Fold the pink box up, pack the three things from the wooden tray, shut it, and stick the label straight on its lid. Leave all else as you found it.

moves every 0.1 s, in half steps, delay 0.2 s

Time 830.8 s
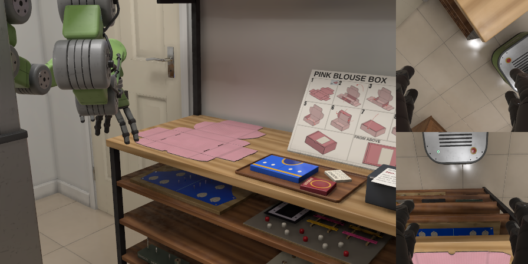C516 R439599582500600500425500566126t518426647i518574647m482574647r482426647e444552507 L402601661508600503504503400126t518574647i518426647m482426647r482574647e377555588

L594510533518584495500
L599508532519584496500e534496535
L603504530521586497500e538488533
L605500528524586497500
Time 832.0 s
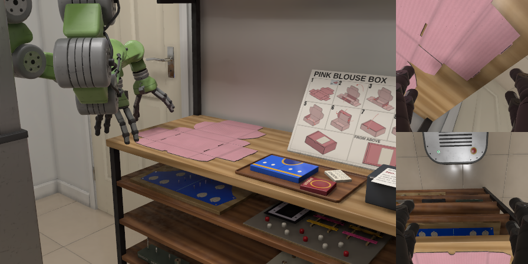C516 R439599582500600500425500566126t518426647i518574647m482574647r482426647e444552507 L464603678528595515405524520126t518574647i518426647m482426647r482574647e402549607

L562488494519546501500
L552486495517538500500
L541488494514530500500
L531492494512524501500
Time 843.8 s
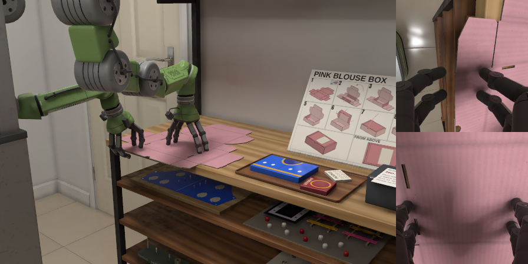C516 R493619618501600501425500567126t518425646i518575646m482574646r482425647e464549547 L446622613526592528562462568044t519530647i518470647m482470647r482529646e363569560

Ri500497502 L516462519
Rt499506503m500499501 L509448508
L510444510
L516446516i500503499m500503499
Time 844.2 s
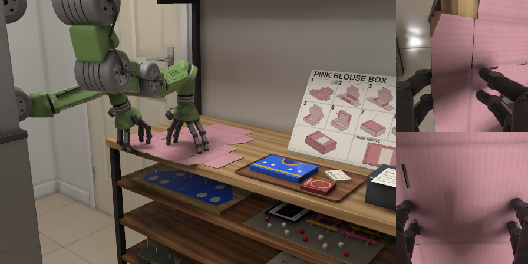C516 R493619618501600501426500567126t519425646i518575646m482574646r482426646e464549547 L451616618525593528562462568047t519530647i518468647m482468647r482530647e369568563

Rt499506502 L522452525i500504499m500504499
L529462532m500505499
Rr500503502 L533474537i500507499m500507499
Ri500496502 L536484539
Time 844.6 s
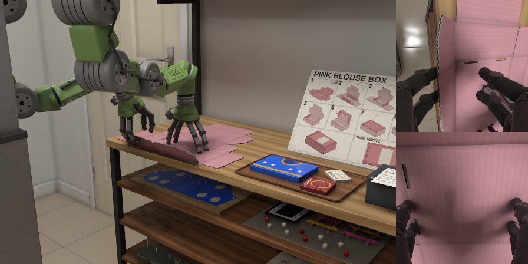C516 R493619618501600500426500567126t518426647i518575646m482575647r482426646e464549547 L454608623525593528562462568049t519530647i518466647m482466647r482530647e374566567

L538496540i500508498m500508498
L538510540i500509498m500509498
Rm500498500 L531516533i500509498m500509498
Ri500495501 L497506498m500508499
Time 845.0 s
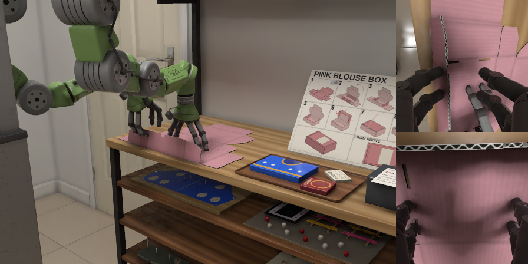C516 R493619618501600501426500567126t518426647i518575647m482575647r482426647e464549547 L461606630525593528562462568046t519530647i518468647m482468646r482530647e383565572

Rt499506501 L464494461i500507499m500507499
Rm500498501r500504501 L445504438
Ri500495502 L444522440i500501500m500502500
Rr500504501 L464522461i500498501m500498501
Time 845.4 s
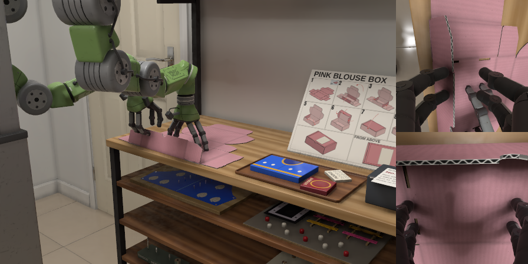C516 R493619618501600500426500567126t518426646i518575646m482575646r482426647e464549547 L457606625526592528562462568039t519530647i518475645m482475645r482530647e377566568

Ri500494503 Li500495501m500495501
Rt500506503 Li500495501m500495501
hold
hold
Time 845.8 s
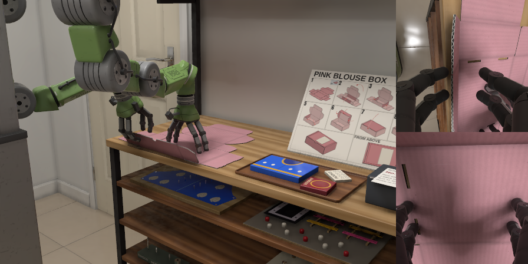C516 R493619618501600501426500567126t518426646i518575646m482575646r482426646e464549547 L452609620525592528562462568043t519530647i518472646m482472646r482530647e371566565

Rm500497501
Ri500494502 L501504503
L502504504
Ri500493503m500497502
L502502501
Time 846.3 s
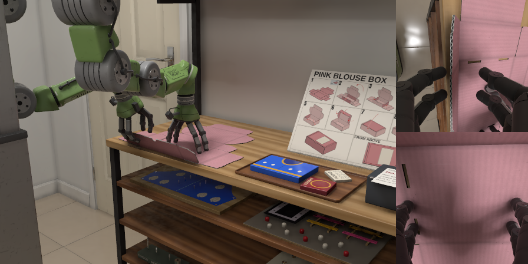C516 R493619618501600500426500567126t518426647i518575646m482574646r482426646e464549548 L452609620525593528562462568044t519530647i518471646m482471647r482530647e371566565

hold
Rt500507502
L495502507497494501500t500505500i500494500m500494500r500505500
L484504516492482504500t500510500i500489500m500489500r500511500
Rm500497501 L476506525485470507500t500515500i500484500m500484500r500516500
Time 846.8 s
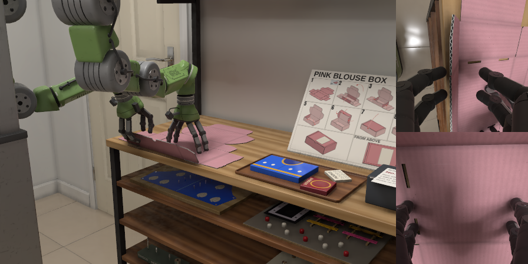C516 R493619618501600501426500567126t518426646i518575647m482574647r482426646e464549547 L452610621525593528561463570046t519532647i518469646m482469647r482531647e371566565

L474506528484466509500t500516500i500483500m500483500r500518500
Rr500504502 L474506528485466507500t500517500i500482500m500482500r500518500
Ri500492503 L474506528485466507500t500517500i500482500m500482500r500518500
Rt499507503m500497501 L474506528484466509500t500517500i500482500m500482500r500518500
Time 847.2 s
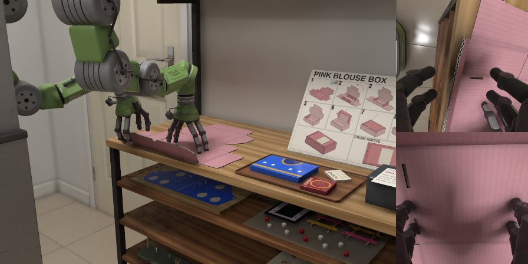C516 R493619618501600501426500567126t519426646i518575647m482574647r482426646e464549547 L446611626514596523545473585086t519551647i518450647m482450647r482551647e375564568

L474506528484466509500t500515500i500482499m500482499r500517499
L474506528485466507500
L472506527485466507500t500507500i500495500
Rt500508503 L472506527485466507500t500502499m500499500
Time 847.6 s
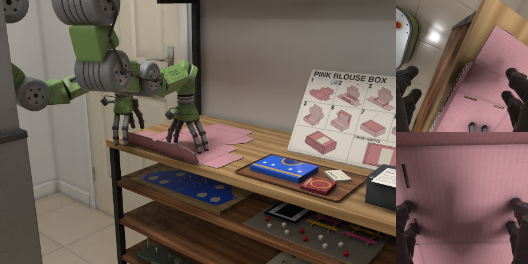C516 R493619618501600501426500567126t518426647i518574647m482574647r482426647e464549547 L440612631505599514524485596126t519572647i518427646m482427646r482572646e380562573

Ri500492502r500505501 L474508528484466509500
L472508530484468509500
L471506528485468507500
Rm500497501 L475506529485468507500
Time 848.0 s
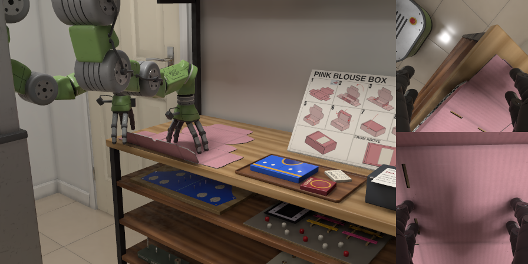C516 R493619618501600500426500567126t519426647i518574646m482574647r482427646e464549547 L434613636497600503500497600126t519573646i518426647m482426646r482574646e384559579

Ri500492503 L484508530488472507500t500501501
Rt499508502 L498510535491478506500
Rr500503501 L516512540
L534508543
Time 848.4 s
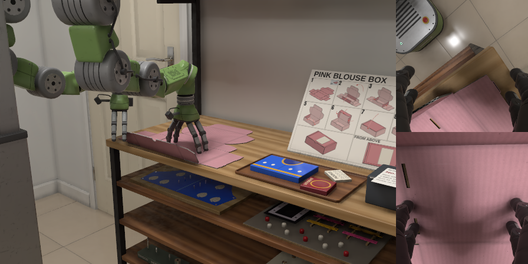C516 R493619618501600501426500567126t519426647i518574646m482574646r482427647e464549547 L430615642493600493480506598126t519575647i518426647m482425646r482574646e387556586

Rr500502502 L544502538
Ri500492504 L551494528m500502501
L555494518
Rr500502501 L560494512
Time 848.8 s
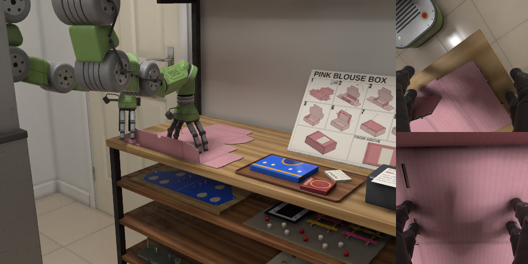C516 R493619618501600501426500567126t518426646i518574646m482573647r482427647e464549547 L438616650493599492479506598126t519575647i518426647m482425646r482574646e395553595

Rt500507503m500498501 L563494507m500501501
Rr500501501 L560494500
Rr500501500 L558496489m500499500
Ri500493502m500499501r500501500 L553500476e526498498
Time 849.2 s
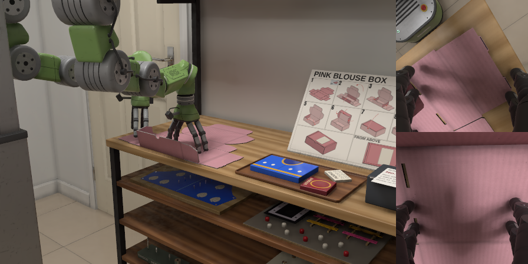C516 R493619618501600501426500567126t518427647i518574647m482573647r482427647e464549547 L450614652492599492479506598126t519575647i518426647m482428648r482574646e403549600

L542504463e515506486
Rr500501500 L527508453m500498499
Rt500506502m500499500 L512510450m500497499
L498500460i500498499m500499499
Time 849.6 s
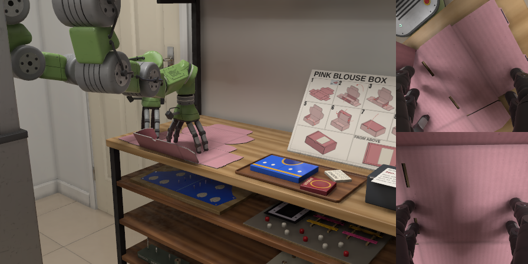C516 R493619618500600500426500567126t518427647i518574647m482574647r482427647e464549547 L459615645493599493479505598126t519575647i518428647m482427647r482574646e407549597

L487472487i500497499
Rt500505502r500501500 L481446506
Rr500500499 L477436516i500497499
Rr500500499 L482446512
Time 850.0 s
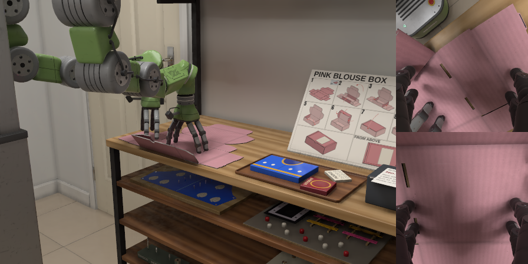C516 R493619618500600500426500567126t518427647i518574647m482574647r482427647e464549548 L457610640493600493479505598126t519575647i518426647m482426646r482574646e404549594

Rr500500501 L491472506i500499499
Rt500504501r500500501 Li500501500
Ri500494502
hold
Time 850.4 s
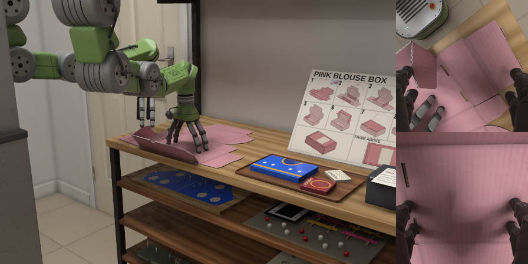C516 R493619619500600500426500567126t518427647i518573647m482573647r482426647e464549548 L454603642493599493479506598126t519575647i518425646m482426646r482574646e403546594

hold
hold
Rm500500501
Rm500500501
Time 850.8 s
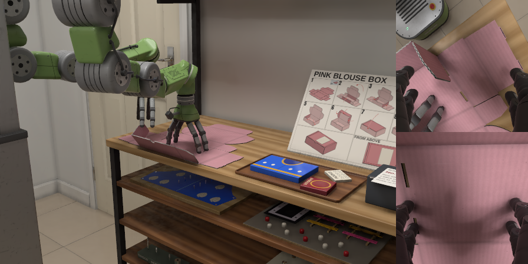C516 R493619619500600500426500567126t519426646i518573647m482573647r482426647e464549547 L454603642493599493479506598126t519575647i518426646m482426646r482574646e403546595

R498526489m500501500 L503500507501496498500
R495508489498502499500m500500499 L507502532503484495500
R485494483t499503501 L513502560506474492500
R457492471500502500500t500502501i500495502 L515502571508468488500
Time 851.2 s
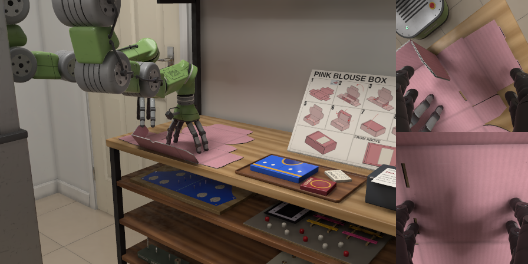C516 R493619618501600500426500567126t518427647i518573647m482574647r482426647e464549547 L455603645495600493474505597126t519575647i518426646m482426646r482574646e403546596

R432494458 L515500571509466487500
R426496452t500498500i500500501 L513498567509466487500
R433496452t500497499i500502500 L514498568509466487500
R451498459499498502500i500504499 L515500571509466487500
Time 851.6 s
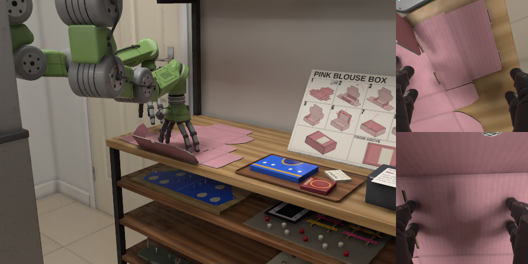C516 R482618611501600500427500568124t518429648i518569649m482574646r482426647e457553537 L459603660503600498453504588126t519575647i518426646m482426646r482574646e405544604

R464502461i500504498 L516502572511466488500
R468504461 L516504572510466490500
R467502460500498500500i500503499 L517502570509466487500
R465500459t501500500i500502499 L516500569509466487500
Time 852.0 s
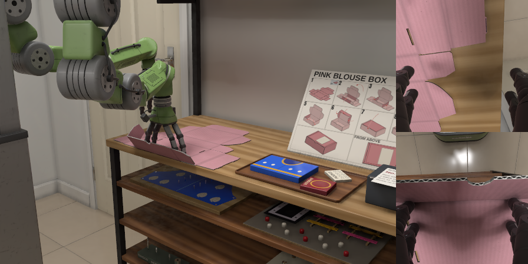C516 R473618603500600500426500568126t518426647i518573647m482574646r482426647e452555528 L462604676511599505433504574126t519575647i518426646m482426646r482574646e408541611

R472500466500500500500 L516500569511466488500
R499498494499512502500 L516502569511466488500
R524500521499522502500 L517502570509466487500
R526510525500518500500i500499500 L518504573509466487500
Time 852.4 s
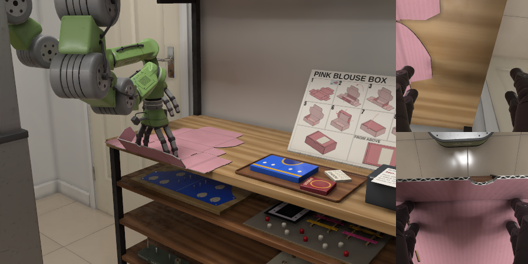C516 R468618598501600500428500569126t519426647i518575646m482574646r482426647e450555522 L466604691517598514418506557126t519575647i518426646m482426646r482574646e410537619

R515518513500508500500 L518502566510468490500
R504514501 L508500537507480493500
hold
Rt499501500i500499501m500500501
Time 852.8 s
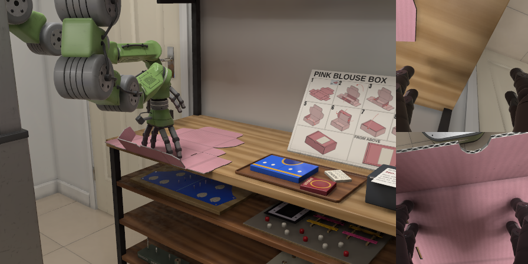C516 R472619602500600500434500575126t519425646i518575646m482574646r482426646e452555527 L469605704520595523408510539126t519575647i518426646m482426646r482574646e413529627

hold
hold
hold
Rt499501501i500498501 L501496496
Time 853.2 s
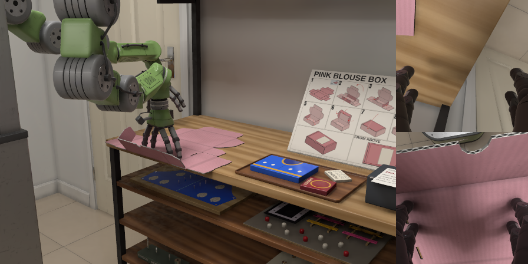C516 R472619602500600500434500575126t519426646i518575646m482575647r482426647e452555527 L469605704520595523408510539126t519575647i518426646m482426646r482574646e413530627

Rm500499500
hold
hold
Ri500498501
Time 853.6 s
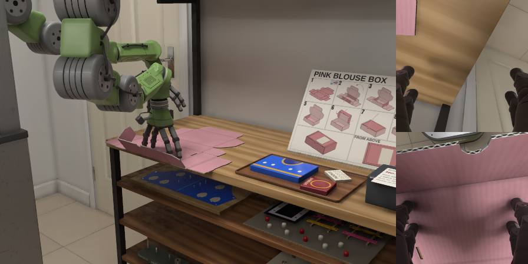C516 R472619602500600500434500575126t518425647i518575647m482574646r482426647e452555527 L469604704520595523408510539126t519575647i518426646m482426646r482574646e413530626

hold
R495510494506502495500t500502501
R488510492516502484500m500499501
R486510488525502478500i500498501
R488512489527502475500i500498500
R490512490527500475500
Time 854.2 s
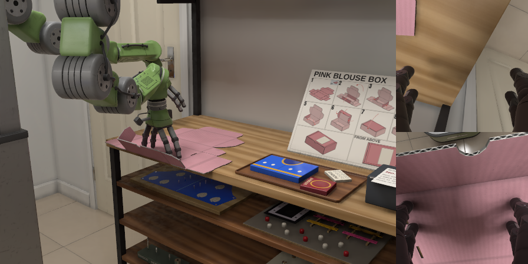C516 R471619602507599508435499576126t518424646i518574647m482574647r482426647e449558519 L470605704520595523408510539126t519575647i518426646m482426646r482574646e413530626

R492512490527500475500t501504501m500500499
R494512491519500479500t501505501 L516500484
R496510495510500490500 L544500460500502500500
Ri500499501 L563500444
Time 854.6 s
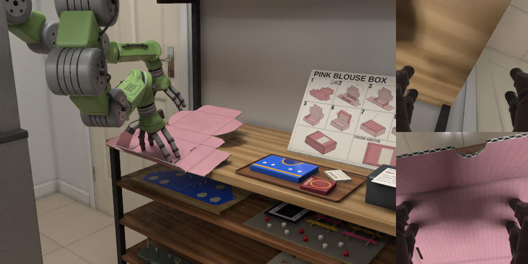C516 R470619601524593526435495576126t518425646i518574646m482574647r482426647e445562507 L469604703520595523408510539126t519575647i518426646m482426646r482574646e414531626

L564498442500502500500
Rt501504502 L538496448498500503500
L499488458494500505500
R500510500492500504500m500499501 L474472463492500504500
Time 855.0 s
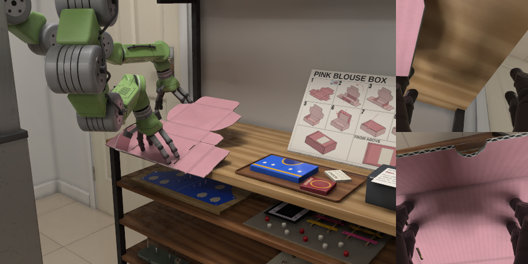C516 R470619601526592529435495575126t518426646i518574646m482574646r482426647e445562506 L481605692520595523409510540126t519575647i518426646m482426646r482574646e419532620

R504510505483500515500 L462460460493502507500
R507510507475500522500t499503501 L460450456495504507500e472524466
R509512508471500524500t499503501r500503501e511488544 L460446453e467526460
R508516506471500524500 L456452451
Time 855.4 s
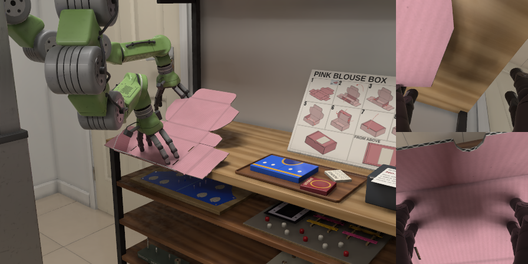C516 R470619600519596522435496575126t520426647i518574647m482575646r482424646e446560512 L477596685517597519408509538126t519575647i518426646m482426646r482574646e415534615

R508520506470500523500t498503501 L456458448
R507524505476500517500m500498501r500504501 L455464450
R504528501r500505502 L455466452i500499500
R502528497m500497502 L452472450
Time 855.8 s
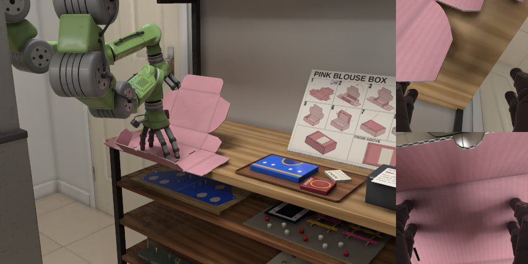C516 R470619601503600504435499576126t519426646i518574647m482575646r482424646e451556526 L468586675516597519408508539126t519575647i518427647m482426646r482574646e407539605

L451482447
Rt498504502r500506503 L460498453
Rm500496502r500506503 L475514466
Rr500507503 L500534483
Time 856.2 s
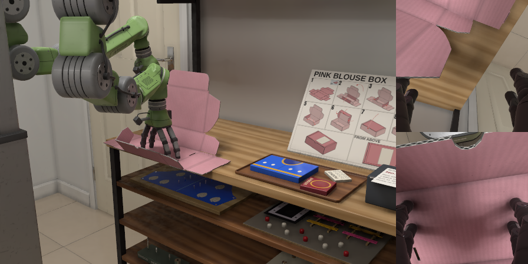C516 R470619601501600502435499576126t519425646i518574647m482575646r482424646e451556526 L458581664517597519408508539126t519575647i518425646m482426646r482574646e398542596

L525552503
Ri500499501 L532566510498500503500
R502528497497500501500m500495502r500507503 L522574507494500505500i500501500
Rt498505502m500495502r500508503 L513578502493502507500
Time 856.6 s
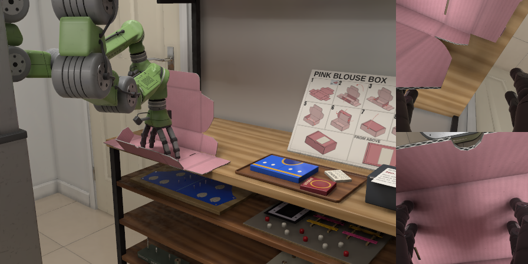C516 R470619602501600501435500576126t518425647i518574647m482575647r482424646e451555527 L458588661516597518408508539126t519575647i518425646m482426646r482574646e399545595

Rm500495501 L508580498493502507500
Rm500495501 L503572495493500507500
Rm500495501r500508502 L496560488493500507500
R501530496i500499500r500508502 L486540478495500507500
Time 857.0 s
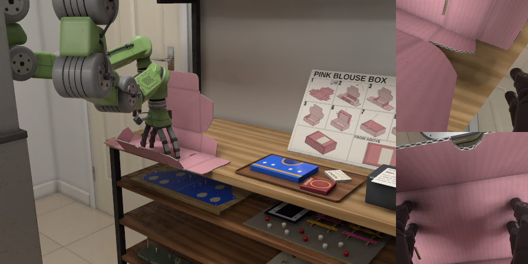C516 R471619602501600501435500576126t518425647i518574647m482575646r482425646e451555527 L460603661511599512408506539126t519575647i518426647m482426646r482574646e401548598

L477518467498500506500
Rm500495502 L470500462499500504500
Rt499506501r500508503 L468494461
L468496461
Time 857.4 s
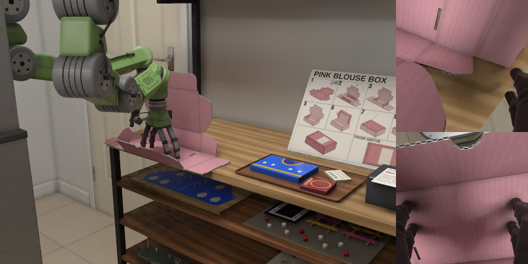C516 R471619602501600501435500576126t518425647i518574646m482575646r482425646e451555527 L456609656508599507408504539126t519575647i518426647m482426646r482574646e398550594

Ri500498501r500509504 L468504461
Rm500494503 L492504490
Rt499505502 L530502530501500503500
L551504557498500503500
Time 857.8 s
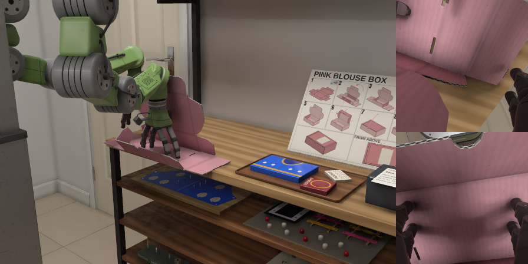C516 R471619602501600502435499576126t518426646i518574646m482575646r482425646e451556526 L449609648508599508408504538126t519575647i518425646m482426646r482574646e393552588

Rt500505503 L553512561497498505500
Rr500509503 L547514559499494504500
L543510558501490503500
L536508561502486501500
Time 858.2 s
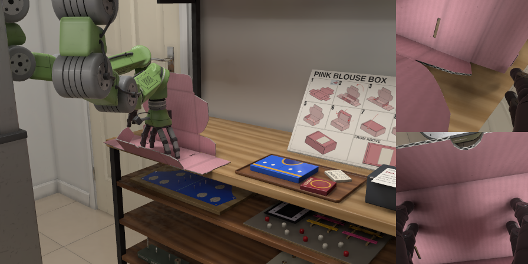C516 R471619602501600501435500576126t518426647i518574646m482574647r482426647e451555527 L458610658506600505407503537126t519575647i518426646m482426646r482574646e404546600

L532504563500484500500
Ri500497501 L501504559501482498500
L453508550503482495500
L416514542503482495500
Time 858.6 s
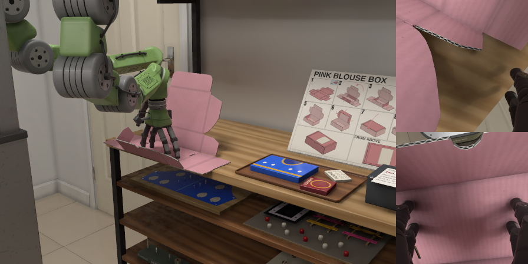C516 R471619602501600501435500576126t518426647i518574646m482574647r482427647e451555527 L464611670504600504404503528126t519575647i518426646m482426646r482574646e411540611

Rt499505501 L401514539503482495500
Rm500494502 L425510528502486497500
Rr500507502 L465508512
L497502505
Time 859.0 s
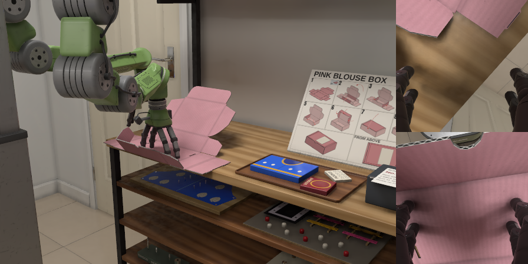C516 R471619602501600501435500576126t518426647i518574646m482574647r482427647e451555527 L447614679507600507401506515126t519575647i518426646m482426646r482574646e400545610

Rr500507503
Ri500497502
L506506485
L511514459
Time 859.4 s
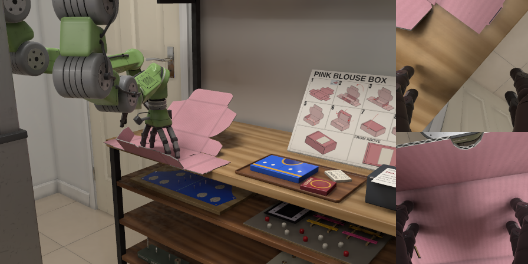C516 R471619602501600501435500576126t518426646i518574646m482574647r482427647e451555527 L445614680507599507401506514126t519575647i518426646m482426646r482574646e400545611

L516520441
L520520436e489530452
Rt500506502m500495502 L510508446
Ri500496501r500506502 L497490459
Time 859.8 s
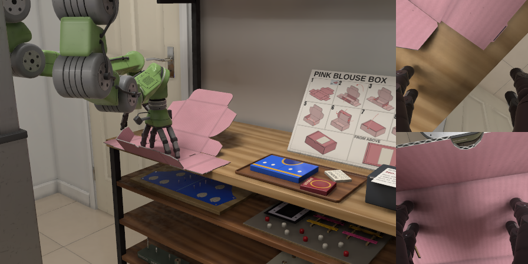C516 R471619602501600501435500576126t518426646i518574647m482573647r482427647e451555527 L447617671507599508401506514126t519575647i518426646m482426646r482574646e398550603

Rt500505503 L491478467
L489478466
Rm500496502 L492478463
Rt499506502m500496502 L497480462
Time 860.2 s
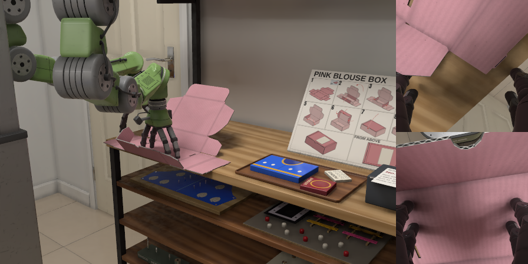C516 R471619602501600501435500576126t519426646i518574646m482573647r482426647e451556527 L447615663507599508401506513126t519575647i518426646m482426646r482574646e396551597

L499488456
L495498448
L490504440
Rr500505502 L485508437i500499500
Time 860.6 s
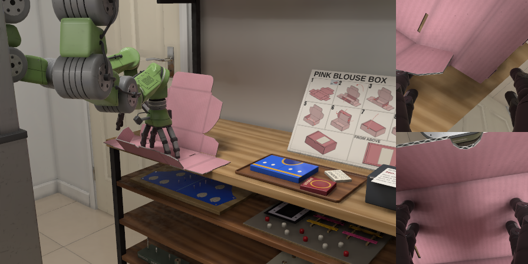C516 R471619602501600501435500576126t518426647i518574646m482574647r482427647e451556527 L445610653507599508401506513126t519575647i518427647m482426646r482574646e391552589

L489508434m500499500
L492506437i500496499
L510508446
Rm500496501 L535512459
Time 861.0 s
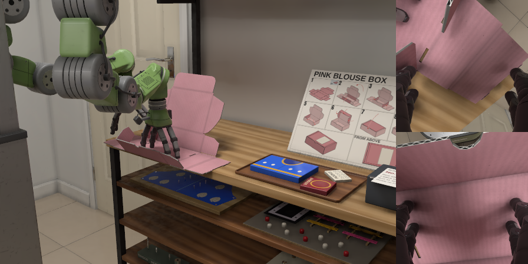C516 R471619602501600501435500576126t518426647i518574646m482574647r482426647e451556527 L442611640507599508401506513126t519575647i518427647m482426647r482574646e384554579

Rt500506501i500496502r500505501 L551518475i500500499
L553524490i500501500
L518510502
Rr500504502 L469488510m500498499
